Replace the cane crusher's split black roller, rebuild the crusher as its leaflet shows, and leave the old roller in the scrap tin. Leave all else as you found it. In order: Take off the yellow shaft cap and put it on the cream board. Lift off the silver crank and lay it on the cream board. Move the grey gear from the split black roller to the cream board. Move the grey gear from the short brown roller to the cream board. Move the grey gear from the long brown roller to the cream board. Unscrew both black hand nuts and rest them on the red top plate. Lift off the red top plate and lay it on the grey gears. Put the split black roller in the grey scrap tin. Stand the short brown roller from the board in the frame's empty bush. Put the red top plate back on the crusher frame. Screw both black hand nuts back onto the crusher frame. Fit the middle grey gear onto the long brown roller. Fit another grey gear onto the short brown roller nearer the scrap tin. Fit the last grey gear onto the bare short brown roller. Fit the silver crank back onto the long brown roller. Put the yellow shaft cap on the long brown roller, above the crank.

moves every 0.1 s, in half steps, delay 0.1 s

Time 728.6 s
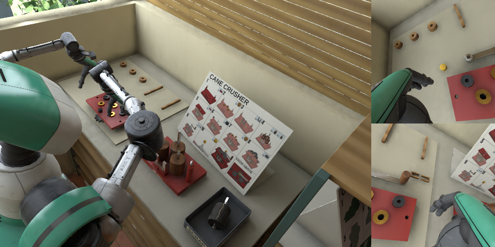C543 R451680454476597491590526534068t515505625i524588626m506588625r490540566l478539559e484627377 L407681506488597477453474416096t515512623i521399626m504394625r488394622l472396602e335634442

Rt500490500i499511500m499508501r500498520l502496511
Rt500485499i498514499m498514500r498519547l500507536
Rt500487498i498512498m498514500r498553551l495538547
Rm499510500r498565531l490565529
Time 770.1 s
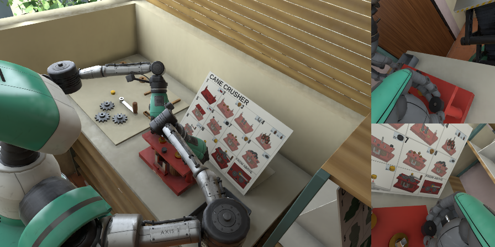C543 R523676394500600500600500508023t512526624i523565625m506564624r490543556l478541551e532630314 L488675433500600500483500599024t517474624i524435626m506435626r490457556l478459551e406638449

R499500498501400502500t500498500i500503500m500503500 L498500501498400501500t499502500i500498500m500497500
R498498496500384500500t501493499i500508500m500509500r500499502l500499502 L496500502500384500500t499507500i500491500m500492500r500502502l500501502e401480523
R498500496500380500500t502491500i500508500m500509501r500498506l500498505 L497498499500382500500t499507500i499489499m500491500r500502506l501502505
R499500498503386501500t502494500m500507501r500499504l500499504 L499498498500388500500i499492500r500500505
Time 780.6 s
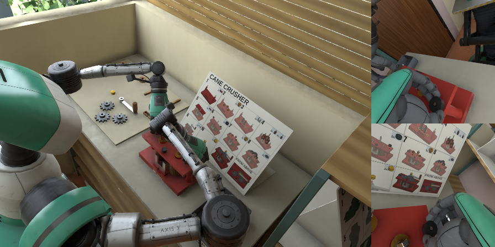C543 R523676394501600500600499503022t514527624i524564625m507565625r490543556l478542551e532628316 L487675433501600499488501599021t516472624i524435625m506435626r490457556l478459551e407638449

Rt500507498i500498499m500497499 L502498499500498500500t499494498i499504499m500504498
R501500497499496503500t500501500i500501500m500500501 L502498499500496500500t499500500i500501500m500501500
R501500497499488503500t500499500m500501500 L502498499499488503500t500501500i500499500m500499500
R501500497501474502500t500499500i500502500m500502500 L502498499499476503500t500501500i500498500m500498500
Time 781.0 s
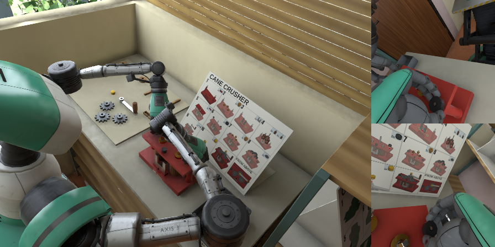C543 R523676394500600500600500504023t514526624i524564625m507565626r490543556l478542551e532628316 L487675433501600500488500599023t516472624i524435626m507434626r490457556l478459551e406638449

R501500497500448500500t499498500i500502500m500502499e502500449 L500498500499448503500t500502500i500498500m500498500e450494517
R499500498500414500500t499498500i500503500m500503500 L497500499500414500500t500502500i500498500m500497500
R499500498501390502500t500493500i500509501m500508500r500498503l501498502 L496498500500390500500t499508500i499492500m500492500r500500503l500500502
R498498496501380502500t500492499i500509500m500509500r500499503l500499503e489520390 L496498497500380500500t499508500i499491500m500492500r500501504l500501503e403474518
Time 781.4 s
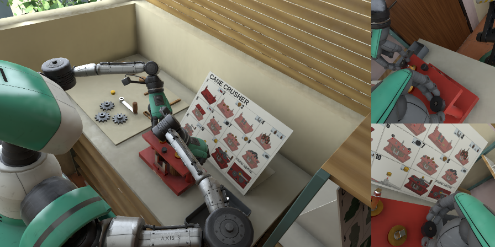C543 R523676394500600499589500546030t514523625i524567625m507569625r490543556l478542551e532630301 L488675433500600500446500584029t516475625i525431626m507431626r490457556l478459551e392637454

R499498498501382502500t501495500m500506500r500498506l500498506 L499498498498384501500m500494500r500502507l501502506
R499498498503390501500r500500504l500500504 L499500498497392499500i500498500m500498499
R500500500503396501500i500501500r500500502l500500502 L499500498499396498500r499499503l500500503e467454497
R500498500503398501500r500500502l501500502 L499500498500398500500r500500502l500500502
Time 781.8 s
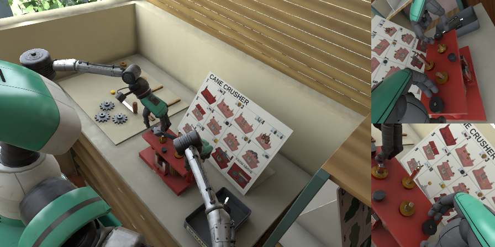C543 R523676393500600498531501595044t515517625i524575625m507576625r490541562l478540557e530633287 L487675433500600499402500522043t515482625i524424626m507424626r490459563l479461557e381629454

R500498500504398503500l500500502 L499498498501400502500r500500502e516478496
R503498501502394504500r500500502 L500500500501396502500r500501502
R501498502502390504500r500500502l500500501e513504554 L503500501503390501500l501500501
R499498503502384504500 L503498501503384501500r500501501
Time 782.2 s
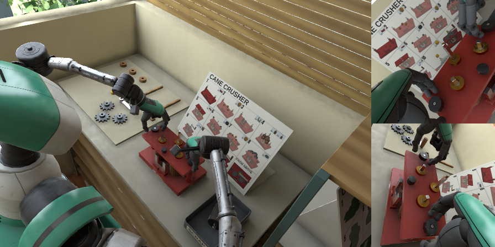C543 R523676393501600498469502595044t515517625i524576625m507576625r490541564l478540558e531635289 L487675433500600498408499461044t515483625i524424626m507424625r490459565l478461558e384626454

R499498503502382504500r500499501 L500500500502382504500l500500501e600474471
R498500501502380504500r500499501l501499501 L500500500502380504500e608472460
R499498503501380502500 L500498500503380505500e608474451
R499498503501380502500 L499498498503378505500e603460438
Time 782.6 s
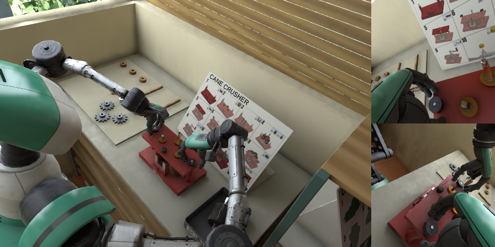C543 R523676393500600500406500534044t515517625i524576625m507576625r490540566l479539560e533636312 L488675433502600498474499403044t515483625i524424626m507424625r490460566l478461560e406619446

R499498503501380502500 L499498498502378504500e594452429
R498498501498408501500 L499496498504408503500e565460440
R498498501498452501500 L498496496502454504500
hold
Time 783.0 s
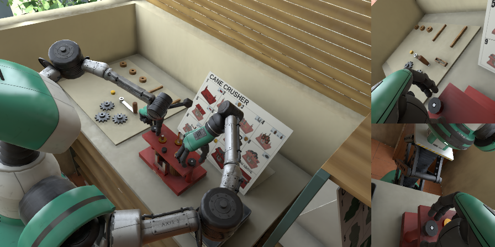C543 R523675394499600500405499468044t515517625i524576625m507576625r490540566l479539560e531635326 L488675433502600500540499408044t515483625i524424626m507424625r490460566l478461560e418612437

L500496500
L499500498500500500500
L499500498
hold
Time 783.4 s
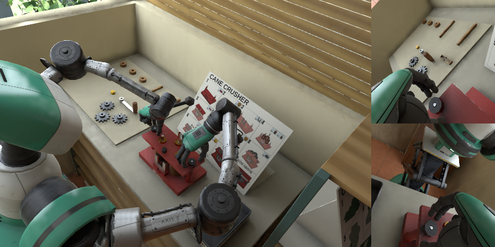C543 R523675394499600500407499462044t515517625i524576625m507576625r490540566l479539560e531635328 L487675432500600500545499411044t515483625i524424626m507424625r490460566l478461560e420612436

Rt500504500i500497500m500496500 Lt500496500i500505500m500503500
R500500500502502499500t500510500i500492500m500491500 Lt500491500i500510500m500509500
Rt500513500i500489500m500488500 L500500500500502500500t500488500i500514500m500512500
R499500498500506500500t500512500i500489501m500489500 L500500500500506500500t500488500i500507499m500512500
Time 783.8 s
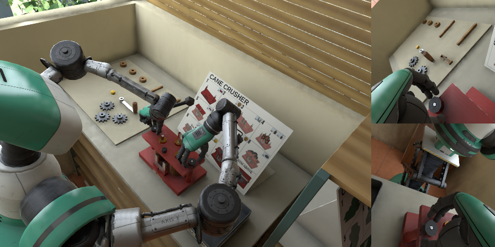C543 R523676394499600500407500463027t515525625i524568625m507568626r490540566l479539560e531635327 L488675432500600500545499411027t515475625i524433626m507432625r490460566l478461560e420612436

R497500499500510500500t500503499i499499500m500498499 L498500501500510500500t500496500i500506499m500505500
R498502501500518500500t501508497i499500499m499497498r500500498l500501498 L498500501500518500500t500497499m500501499
R500502500500534500500t501514495i499498498m499495497r500500497l501500497 L500502500500534500500t500491497i499507499m500503498r500500498l501500498
R499500498500568500500t501512497m500496498r500500497l501500497e512498442 L500502500500568500500t500488496r500500497e454486525
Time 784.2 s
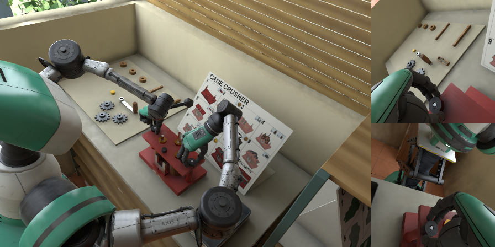C543 R523676394500600500403500476023t515528624i523566625m506566625r490540564l479539558e531636325 L488675433500600500533500405023t515474625i524436626m507435625r490460566l479461559e417612437

R499500498499600498500t501512497i499496499m500495498r500500497l501500497 L498500501497600499500r500500497l501500497
R499498498500616500500t502512497m500494498r500500497 L498500501497616499500t502487497i499507498m500505499r500500497e406492546
R499498498500620500500t502513497i499495499m500492498r500500497l500500498 L498500501499620498500t502486497i499508498r500500497l501500497
R500498500500620500500r500500497l500500498e493492390 L498500501499620498500t501485496i498509497m499506498r500500497e396514542
